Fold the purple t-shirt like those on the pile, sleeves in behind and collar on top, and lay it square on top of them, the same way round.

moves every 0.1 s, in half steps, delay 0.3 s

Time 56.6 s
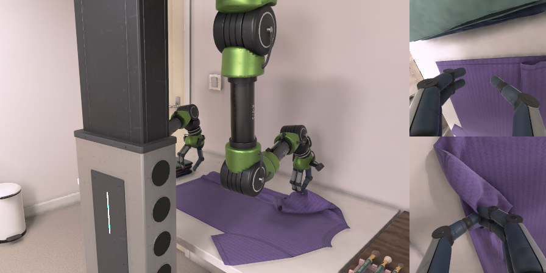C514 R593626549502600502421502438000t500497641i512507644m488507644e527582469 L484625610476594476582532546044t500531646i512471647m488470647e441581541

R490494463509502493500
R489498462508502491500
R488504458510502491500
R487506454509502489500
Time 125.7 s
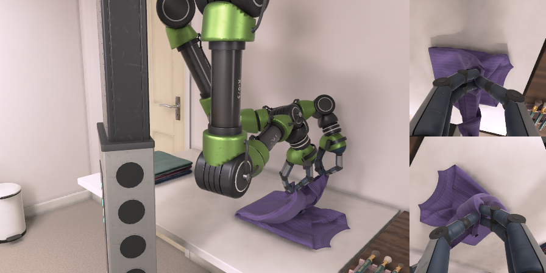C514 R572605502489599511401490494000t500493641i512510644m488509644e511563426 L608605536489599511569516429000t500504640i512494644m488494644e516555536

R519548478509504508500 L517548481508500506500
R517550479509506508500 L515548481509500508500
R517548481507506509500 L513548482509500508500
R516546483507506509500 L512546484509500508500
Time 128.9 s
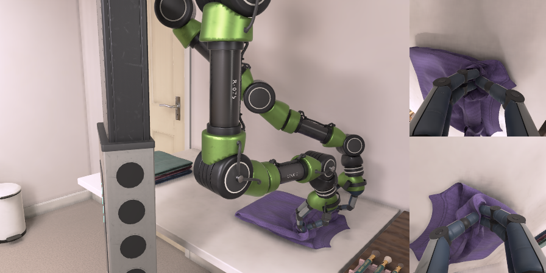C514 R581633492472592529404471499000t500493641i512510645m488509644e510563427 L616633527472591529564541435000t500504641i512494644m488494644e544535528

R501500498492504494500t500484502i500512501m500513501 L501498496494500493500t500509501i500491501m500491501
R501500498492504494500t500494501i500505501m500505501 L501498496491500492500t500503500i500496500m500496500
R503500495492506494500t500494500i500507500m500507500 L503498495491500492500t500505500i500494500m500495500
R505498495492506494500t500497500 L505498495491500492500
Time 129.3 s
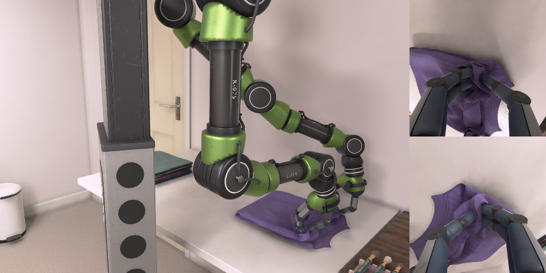C514 R582633492474593527404473498015t500484645i512516646m488515646e510563426 L617633527473592528564539434021t500520646i512482647m488481647e544536528

R509498489490508493500t500497500m500504500 L509498489491500490500t500503500m500497500
R515496485487508491500t500498500i500502500 L515494485488500489500i500498500
R519492480485510490500 L517492481488500487500
R521490477484512488500t500499500i500501500m500501500 L521490477485500485500t500501500i500499500m500499500
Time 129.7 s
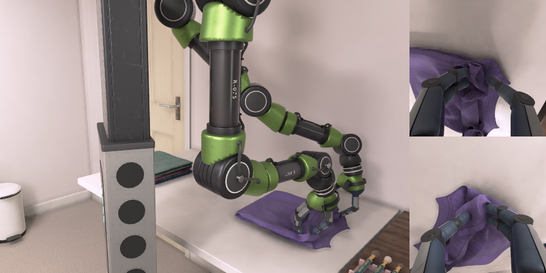C514 R582634491477595523403476502030t500476645i512523647m488522647e510563426 L618633526476594524566534432030t500524646i512477647m488477647e541539529

R519488478484512488500m500501500 L521488477485500485500
R515486481486512487500t500499500i500501500m500501500 L515484481485500485500t500501500i500499500m500499500
R509482489487512489500i500501500m500501500 L509482489485500485500
R503480495487512489500t500499500i500501500m500501500 L501480496485500485500t500501500i500499500m500499500
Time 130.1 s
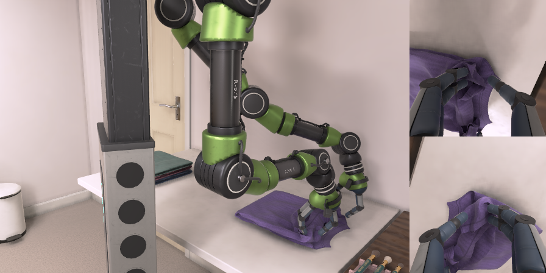C514 R586633488484597516402482510035t500473645i512525647m488525647e511563427 L621633523484597517568523430035t500527646i512474647m488475647e539540530

R498474501487510489500i500501500m500501500 L498474501488500487500
R496470501487510489500t500499500i500501500m500501500 L496470501488500489500t500501500i500499500m500499500
R494464500488510489500i500501500m500501500 L497464503488500489500
R493462498488510489500t500499500i500501500m500501500 L497460503488500489500t500501500i500499500m500498500
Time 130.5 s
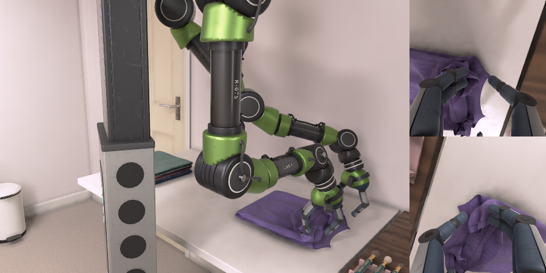C514 R588630485491599509402490518037t500472645i512526647m488526647e511563427 L624630520492599508569512429037t500528646i512474647m488474647e535544531

R493458498488510489500t500499500i500501500m500501500 L497456503488500489500i500499500
R495454497488508489500t500499500i500502500m500502500 L499452502488500489500t500501500i500498500
R495448497489508491500t500499500 L499450502489500491500i500499500
R495448497491508490500i500501500m500501500 L499450504491500492500
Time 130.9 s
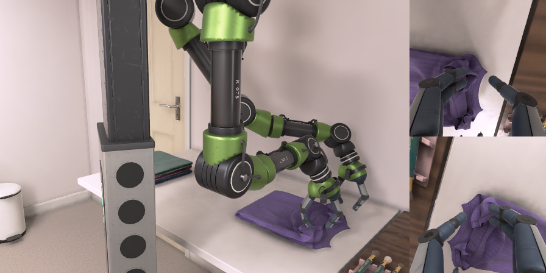C514 R588626485497600503403497523038t500472645i512527647m488527647e511563427 L624626520498600502570503428038t500528646i512473647m488473647e528548532

R496462499494506493500 L499462502494500493500
hold
hold
hold
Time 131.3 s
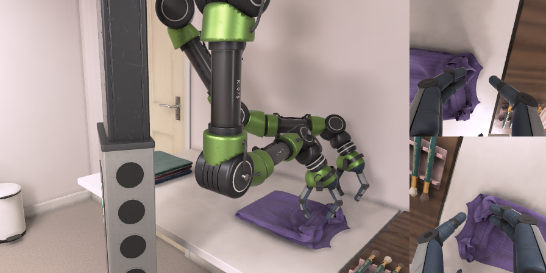C514 R588617484504600496404505529041t500471645i512529647m488529647e511563427 L624617521504600495569493428040t500529646i512472647m488472647e524551534

hold
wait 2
B496504497
B490510492
B482518486
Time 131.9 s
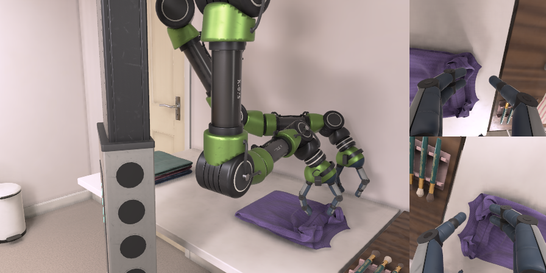C514 R587614484506600494405507530041t500470645i512529647m488529647e511563427 L624614521506600494569491429041t500529646i512472647m488472647e522552534

B475525481
B468532476
B462538472
B458543469
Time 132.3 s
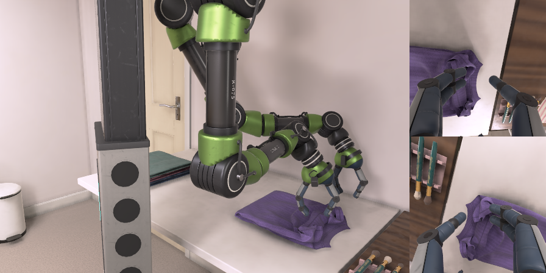C514 R584615484505600495405507532041t500470645i512529647m488529647e505563428 L621615519506600494568492427041t500529646i512472647m488472647e519552535

B455547466
B453549464
B452550463
B452550463
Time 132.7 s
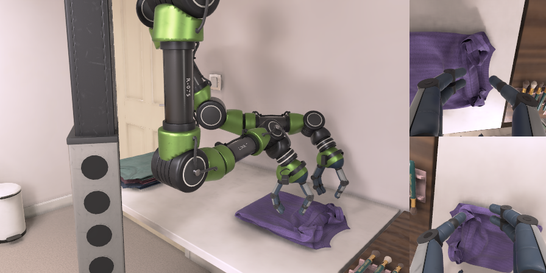C514 R564614486505600494408507539041t500470645i512529647m488529647e483563436 L604614518505600493562491422041t500529646i512472647m488472647e504552542

B453549464
B455546466
B459542468
B464538472
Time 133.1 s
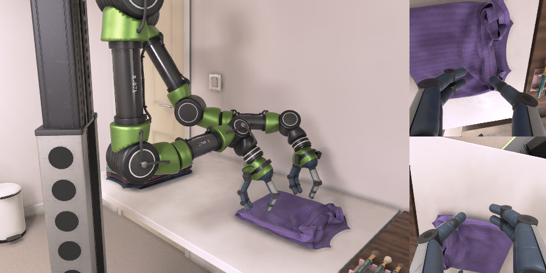C514 R542614489505600494412507548041t500470645i512529647m488529647e453563450 L585614518505600493554491416041t500529646i512472647m488472647e486552552

B470532477
B476525482
B483517487
B490509492
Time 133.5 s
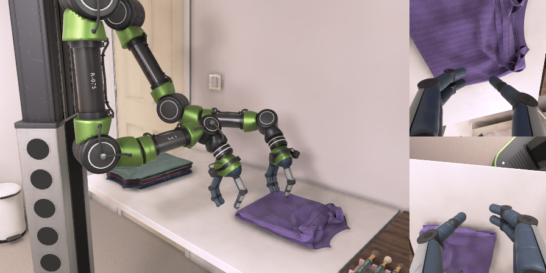C514 R520614495504600493417507556041t500470645i512529647m488529647e429563464 L566614520504600492546491412041t500529646i512472647m488472647e471552563

hold
hold
hold
hold
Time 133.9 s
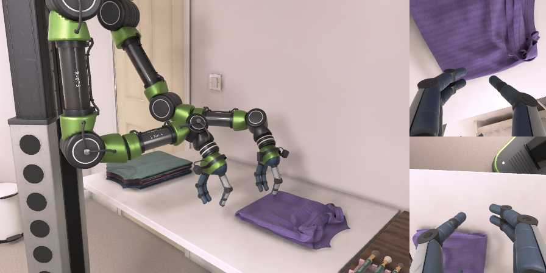C514 R509614500504600493420507560041t500470645i512529647m488529647e418563471 L556614522504600492541491409041t500529646i512472647m488472647e465552568

hold
hold
hold
hold
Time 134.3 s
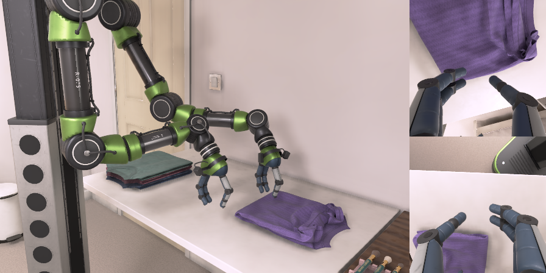C514 R510615499503600493420507560041t500470645i512529647m488529647e418563471 L556614520504600492541491409041t500529646i512472647m488472647e465552568

hold
hold
hold
hold
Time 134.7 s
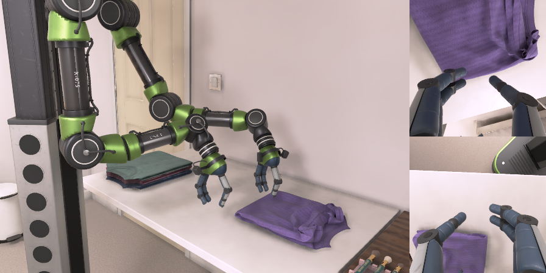C514 R509614499504600493420507560041t500470645i512529647m488529647e418563471 L556614521504600492541491409041t500529646i512472647m488472647e465552568

R502498516499498498500 L498498523499496498500
R509500533496498495500t500501500i500499500m500499500 L500498546497492497500
R515500544496498493500 L503500562496490495500
R516500548494498493500 L504500565494490493500t500499500i500501500m500501500
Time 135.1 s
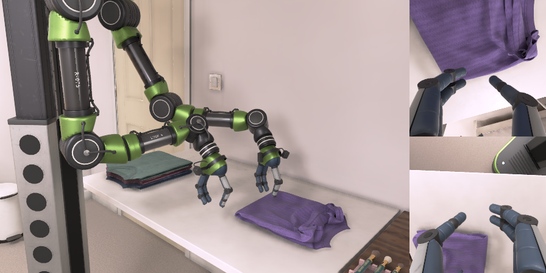C514 R509614499503600493420507560041t500470645i512529647m488529647e418563471 L556614521504600492541491409041t500529646i512472647m488472647e465552568

R518502547496498493500 L504502565494490493500
R517502545496498493500 L505502563494490493500
R516502543496498493500 L505504561496490493500
R516502541496498493500t500501500i500499500m500499500 L506504559496490493500
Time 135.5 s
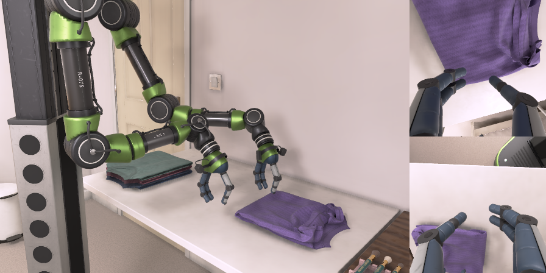C514 R511615505507599491420511559040t500471645i512528647m488528647e422563473 L557614529506599490545488412040t500529646i512472647m488472647e462554572

R516502541494498493500 L506504557495490495500
R518504541494500493500 L508504556495490495500
R519504538494500493500 L510504556495490495500
R519504536496500493500 L508504552495490495500
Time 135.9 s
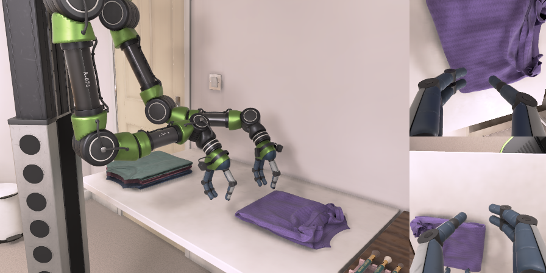C514 R515615512511599488420516558039t500471645i512528647m488528647e426563476 L558615540511599487550484415039t500528646i512472647m488472647e458556576

R518506534496500493500 L510506551495490495500
R520506534496500493500 L509506547495490495500
R521508531495500495500 L511508547495492495500
R522508533495500495500 L511508545493492496500
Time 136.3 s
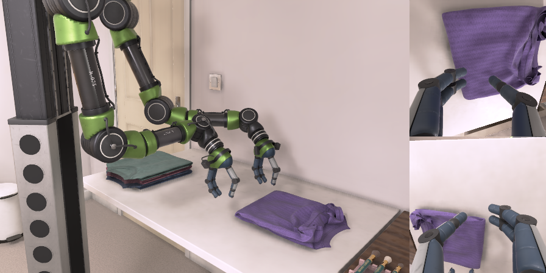C514 R518616519514598484420521557038t500472645i512527647m488527647e431562481 L560616549514598485554479419039t500528646i512472647m488472647e457557579

R521510531494500493500 L513510544493492496500
R521512529496500493500 L512514542493492496500
R521516529496502493500 L512516542495492495500
R520518527496502493500 L511518540495492495500
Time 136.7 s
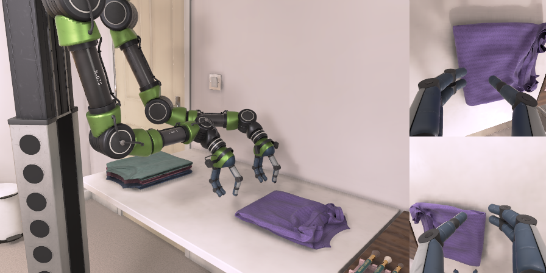C514 R522617524517597482421525556038t500472645i512527647m488527647e435561486 L562617556517597482557476422039t500528646i512472647m488472647e457557582

R522520527496502493500 L513520540495492495500
R522522527496502493500 L515522537493492496500
R522526527496504495500 L514524535493492496500
R520526527496504493500 L514524534493492496500
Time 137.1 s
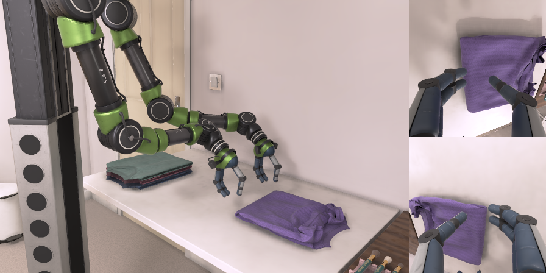C514 R526620530521595478423530556038t500472645i512527647m488527647e440559492 L565620564521596479561471426039t500528646i512472647m488472647e458556584

R520526526496504493500 L514526534493492496500
R519526522496504493500 L515526531493494496500
R513518515 L510518520
hold
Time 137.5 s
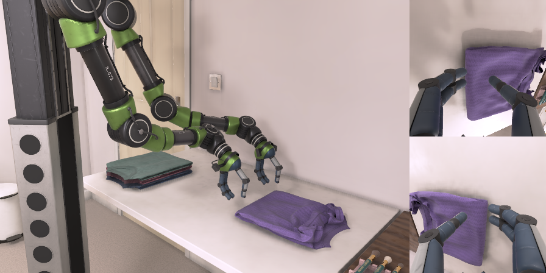C514 R531625534524594475425534557038t500472645i512527647m488527647e446556498 L568624570524594475563466431039t500528646i512472647m488472647e460555587

hold
hold
hold
L498498499
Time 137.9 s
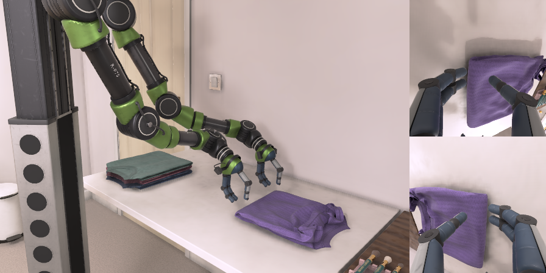C514 R533628538526593473427537557038t500472645i512527647m488527647e450552504 L570628575526593473565463433039t500528646i512472647m488472647e464553589

R499498498
hold
R499498496
hold
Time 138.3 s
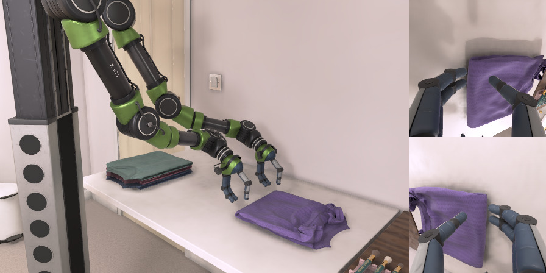C514 R533628537526593473427537557038t500472645i512527647m488527647e450553504 L570628574526593473565463433039t500528646i512472647m488472647e464553589

hold
hold
hold
R499506498 L499504496
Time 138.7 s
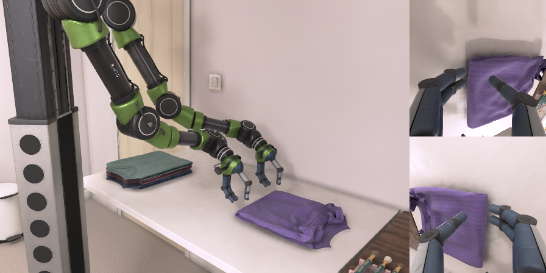C514 R533628537526593473427537557038t500472645i512527647m488527647e450553504 L570628575526593473565463433039t500528646i512472647m488472647e464553589

R501514496 L501512496
R503520495 L502518493
R502522493500502500500 L502520493
R503522495 L500520494
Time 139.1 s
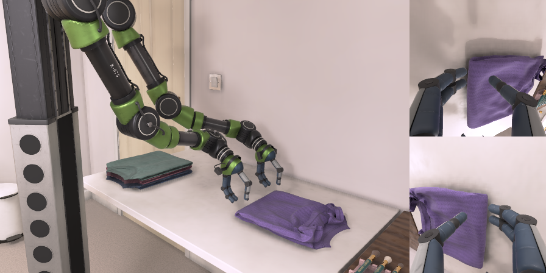C514 R533628537526593473427537557038t500472645i512527647m488527647e450553504 L570628575526593473565463433039t500528646i512472647m488472647e464553589

R503522495 L500520494
R503520495 L500520494
R503520495502500499500 L500520494501498498500
R502520493 L500520494
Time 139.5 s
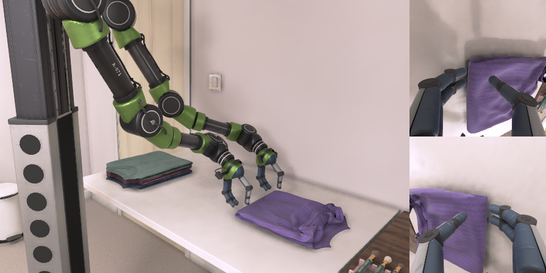C514 R534632537526593473427537558038t500472645i512527647m488527647e452551505 L571632574526593473565463433039t500528646i512472647m488472647e466552589

R500522494 L500520494
R501520496 L503520495500500500500
R501520496499502498500 L503518495
R501514498 L501512496
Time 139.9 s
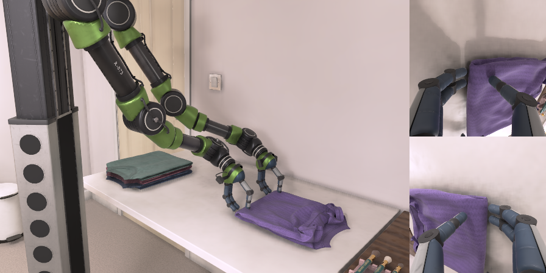C514 R535636536526593473428537558038t500472645i512527647m488527647e454550507 L571636573527593473565462434039t500528646i512472647m488472647e469550589

hold
hold
hold
hold
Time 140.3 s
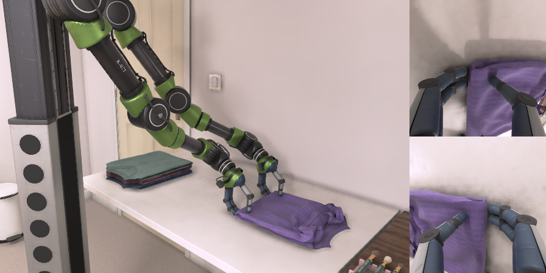C514 R536640536526592473428538559038t500472645i512527647m488527646e457547510 L572640572526593473565462434039t500528646i512472647m488472647e473548589

hold
Rm500502501
R496498495
L497496497
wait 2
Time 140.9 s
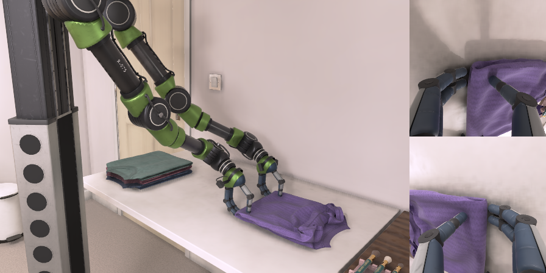C514 R536640536526593473428538559037t500472645i512527647m488526646e458547510 L572640572526593473565462434039t500528646i512472647m488472647e473548589

Rm500503500
hold
hold
hold
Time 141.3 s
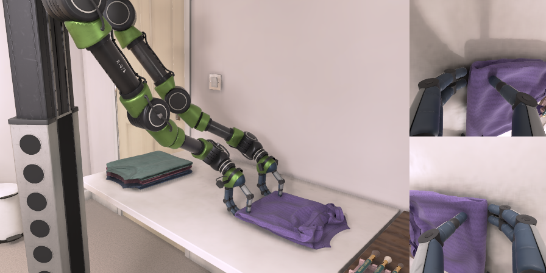C514 R535640535526593473428538559038t500472645i512527647m488526646e457547509 L572640572526593473565462434039t500528646i512472647m488472647e473548589

Rm500503501
L498496499
R498496499e493518491 Le493516498
Re485538483 Le482534497
Re481554476 Le474550495
R499498498e481556478 Le474554495
Re484550482 Le478550496
R499500498e490540486 L498498499e485540498
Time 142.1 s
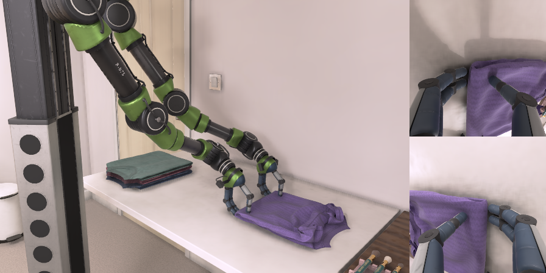C514 R535640535526593473428538559038t500472645i512527647m488527647e456550508 L572639572526593473565462434039t500528646i512472647m488472647e472550589

Re496524493 L499498498e493524498
R499500498500500500500
hold
hold
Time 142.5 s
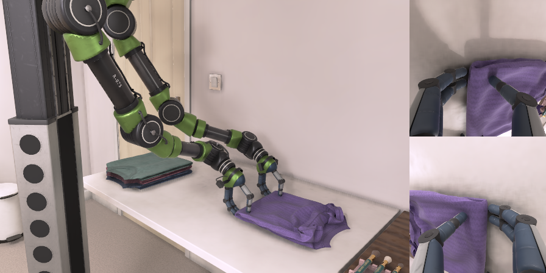C514 R535640535526593473428538559038t500472645i512527647m488528647e452559505 L572639572526593473565462434039t500528646i512472647m488472647e467559588

hold
R499502496 L499500498
R500502494499500498500t500501500i500499500m500501500 L501502496499500498500t500499500i500501500m500501500
R502502493497500497500m500499500 L503504495
R502504491t500502500i500497500m500497500 L502504493497500497500t500497500i500503500m500503500
R504504493495502495500t500505499i500496499m500496500 L502504493497500497500t500495499i500504499m500504499
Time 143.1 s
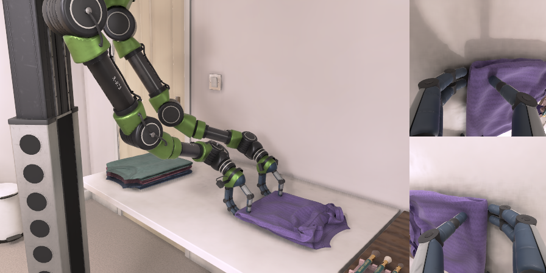C514 R536640535526593473428537559038t500472645i512527647m488528647e452560504 L572639572526593473565462434039t500528646i512472647m488472647e467561588

R504506493t500513496i500489497m500491498 L504504493495500495500t500488497i500509498m500509498
R506506492496502495500t500523491i500482494m500484495 L504504493495500495500t500479492i500516495m500516495
R506504492496500495500t500525489i500479493m500481494 L504504493495500495500t500474488i500520493m500520493
R504502493496500493500t500520491i500483494m500483494 L504502493495500495500t500479490i500518494m500518494
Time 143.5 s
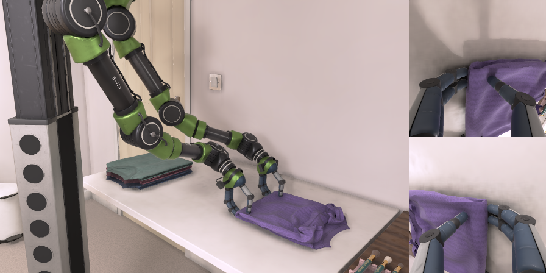C514 R536640534528592472429539558033t500474645i512525647m488524646e452560505 L573640571528592472564461434033t500526646i512475646m488475647e468560588

R502502493495502495500t500514494i500487496m500487496 L502500493496500495500m500514495
R502502493496502495500t500515494i500487496m500487496 L502502493496500495500t500485493i500513496m500514495
R505502495497502497500i500486495m500486495 L502502493496500495500t500484493i500513496
R505504495497500497500t500516492i500485494m500485494 Lm500514495
